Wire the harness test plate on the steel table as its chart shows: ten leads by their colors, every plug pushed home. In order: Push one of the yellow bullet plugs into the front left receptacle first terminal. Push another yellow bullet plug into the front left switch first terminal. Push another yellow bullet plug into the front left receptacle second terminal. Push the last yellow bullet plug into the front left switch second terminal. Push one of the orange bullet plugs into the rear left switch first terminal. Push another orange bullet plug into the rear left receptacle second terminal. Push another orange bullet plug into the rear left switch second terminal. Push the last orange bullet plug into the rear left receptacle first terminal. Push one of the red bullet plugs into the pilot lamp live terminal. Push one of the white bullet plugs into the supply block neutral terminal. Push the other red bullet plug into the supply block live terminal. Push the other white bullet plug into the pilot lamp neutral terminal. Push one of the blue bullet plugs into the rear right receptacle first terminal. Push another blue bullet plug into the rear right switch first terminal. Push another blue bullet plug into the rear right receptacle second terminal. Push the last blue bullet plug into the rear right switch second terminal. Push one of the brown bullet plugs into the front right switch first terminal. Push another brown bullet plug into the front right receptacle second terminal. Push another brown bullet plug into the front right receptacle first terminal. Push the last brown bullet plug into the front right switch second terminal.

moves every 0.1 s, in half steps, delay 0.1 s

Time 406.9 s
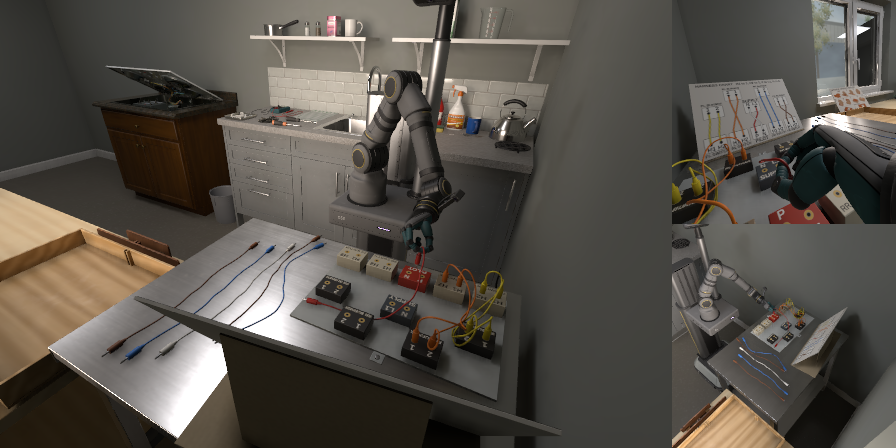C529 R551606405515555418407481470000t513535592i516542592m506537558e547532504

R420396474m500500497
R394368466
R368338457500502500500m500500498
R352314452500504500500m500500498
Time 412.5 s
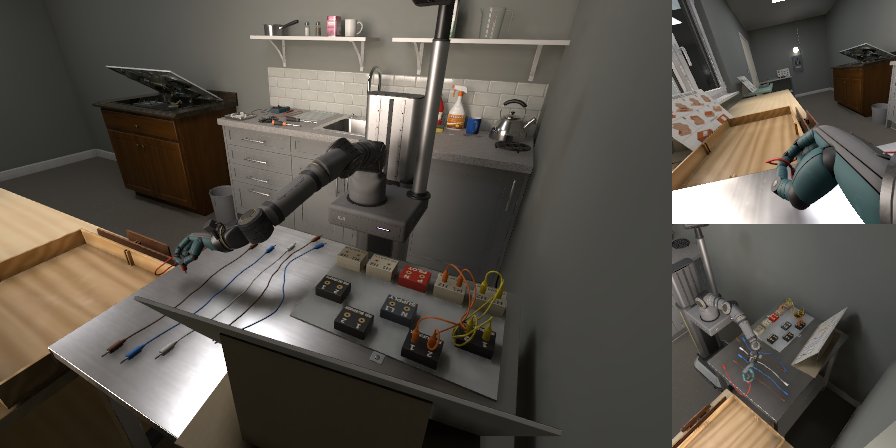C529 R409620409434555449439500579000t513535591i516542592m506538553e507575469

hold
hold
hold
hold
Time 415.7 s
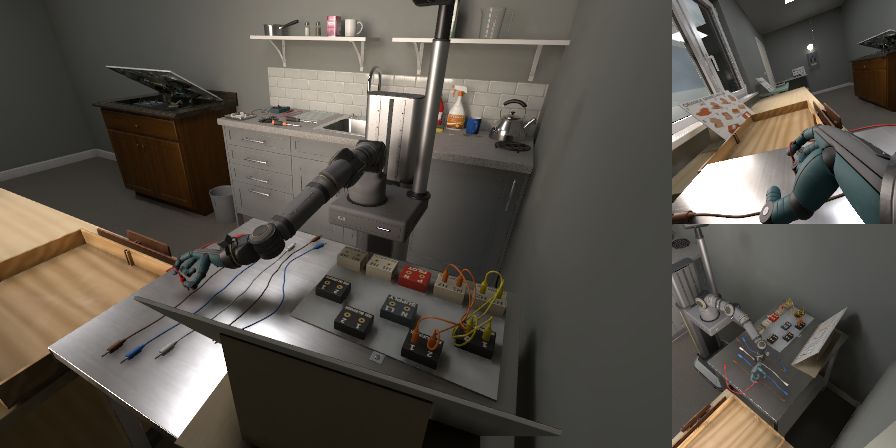C529 R416621395437547438430500571029t512511591i513568592m506537562e509580467

hold
hold
R504504505
R511508512
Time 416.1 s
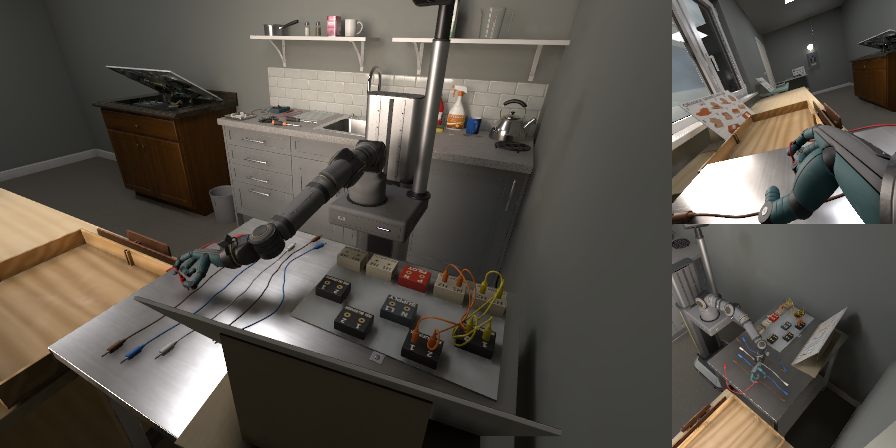C529 R416621395437547438430500571029t513510591i513568592m506537562e509580467

R521512519
R529514526e549472492
R539508531
R543502533
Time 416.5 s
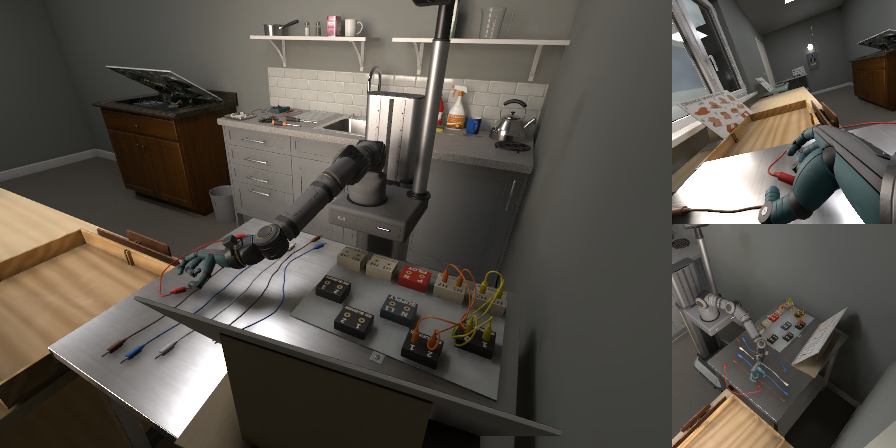C529 R420624399437547438430500571029t513510591i513568592m506537562e516576466

R543496528
R535496524
hold
R509498509
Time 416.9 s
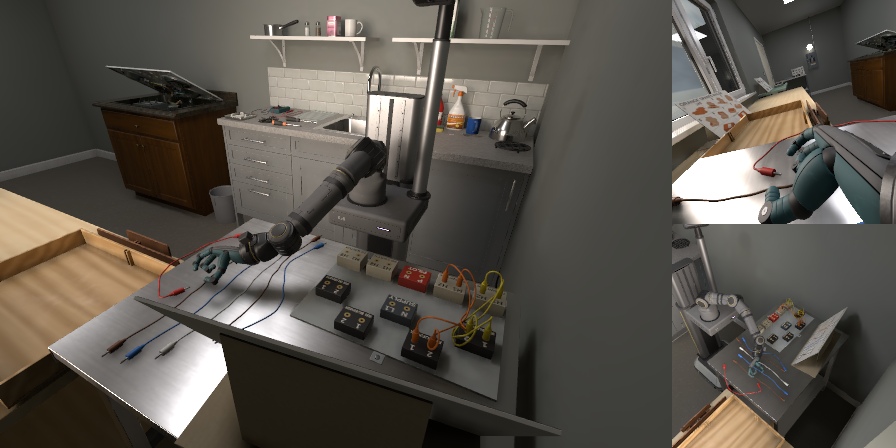C529 R425623403437547438430500571030t513510591i513568592m506537562e523571466

hold
hold
hold
R500500500
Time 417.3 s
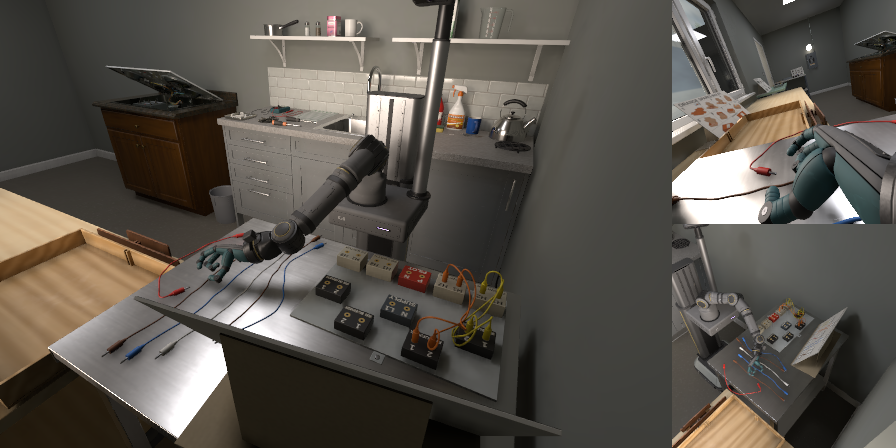C529 R426623403437547438430500571030t513510591i513568592m506537562e524571466

R500494500t501507500i501494500
R500484500t501512500i501489500
R498470501t500503499i500498499
R498456501t500504499i501497499m500500498
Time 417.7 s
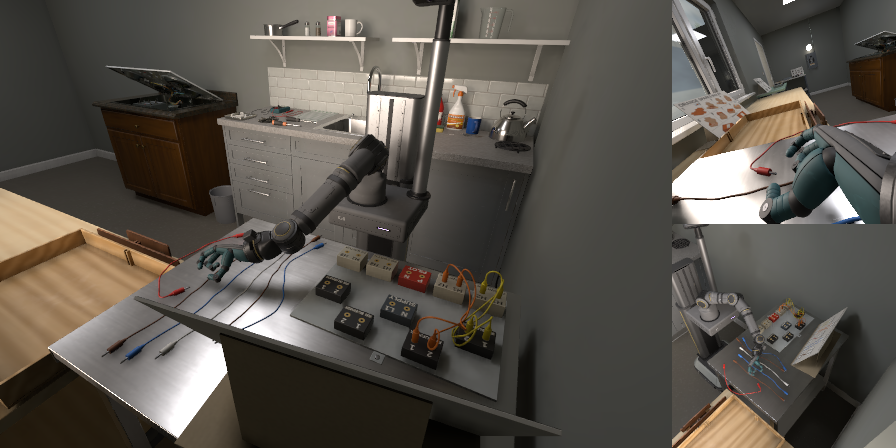C529 R426622403437547438430500571019t514518591i514561592m506537562e524569467

R498456501t500499500i501496500m499500500
R498468501t501505500i501495500m500500501
R498484501t500502500i500496500m500500501
R498494501t501503500i500498500
